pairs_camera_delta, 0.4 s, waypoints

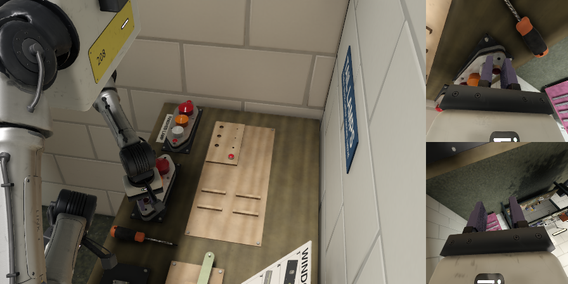R -332 277 902, -34 82 45, -13 44 -89, 44. L -185 167 1164, 2 72 70, -94 26 -24, 18. Camera 1010, -1 -72 -70

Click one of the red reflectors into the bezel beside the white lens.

R: position x=+0 y=+0 z=+0 | L: position x=-4 y=+19 z=+12 rotation rx=-0.1 ry=+0.5 rz=+0.5 grip=-18
